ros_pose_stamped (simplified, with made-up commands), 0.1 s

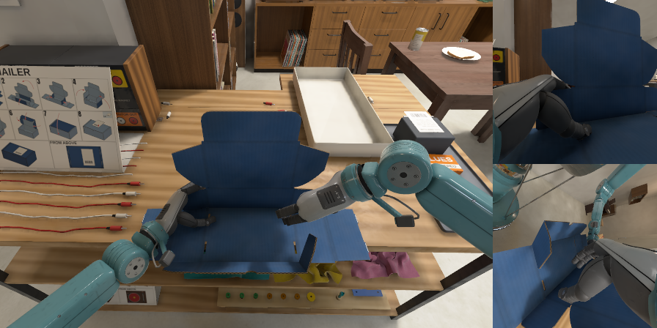R 446 -120 106, 46 14 -88, -36 93 -4, 59, tips 15 10 124, 21 84 126, 4 85 126. L 513 93 34, 39 -77 -51, -85 -9 -52, 59, tips 16 -10 124, 21 -83 125, 4 -84 125. Base. Head 0 46. Camera 151 -1 554, 70 0 -72, 0 -100 0
right_pose: {position: {x: 0.4457, y: -0.1196, z: 0.1056}, orientation: {x: -0.185, y: 0.950, z: 0.025, w: 0.249}}
right_gripper: {position: 0.0591}
right_thumb: {thumb_x: 0.0151, thumb_y: 0.0103, thumb_z: 0.1243}
right_index: {index_x: 0.0208, index_y: 0.0842, index_z: 0.1256}
right_middle: {middle_x: 0.0044, middle_y: 0.0847, middle_z: 0.1256}
left_pose: {position: {x: 0.5129, y: 0.0926, z: 0.0341}, orientation: {x: 0.559, y: -0.665, z: 0.483, w: 0.111}}
left_gripper: {position: 0.0591}
left_thumb: {thumb_x: 0.0155, thumb_y: -0.0097, thumb_z: 0.1239}
left_index: {index_x: 0.0209, index_y: -0.0834, index_z: 0.1254}
left_middle: {middle_x: 0.0045, middle_y: -0.0843, middle_z: 0.1247}
base: {forward: 0.0000, left: 0.0000, turn_left: 0.000}
head: {pan: 0.000, tilt: 0.800}

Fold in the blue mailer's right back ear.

right_pose: {position: {x: 0.4895, y: -0.1617, z: 0.0888}, orientation: {x: -0.232, y: 0.922, z: 0.045, w: 0.307}}
right_gripper: {position: 0.0600}
right_thumb: {thumb_x: 0.0154, thumb_y: 0.0100, thumb_z: 0.1243}
right_index: {index_x: 0.0209, index_y: 0.0841, index_z: 0.1249}
right_middle: {middle_x: 0.0044, middle_y: 0.0846, middle_z: 0.1256}
left_pose: {position: {x: 0.5121, y: 0.0918, z: 0.0222}, orientation: {x: 0.562, y: -0.667, z: 0.476, w: 0.112}}
left_gripper: {position: 0.0635}
left_thumb: {thumb_x: 0.0040, thumb_y: -0.0046, thumb_z: 0.1226}
left_index: {index_x: 0.0208, index_y: -0.0806, index_z: 0.1261}
left_middle: {middle_x: 0.0035, middle_y: -0.0843, middle_z: 0.1257}
head: {pan: 0.001, tilt: 0.801}
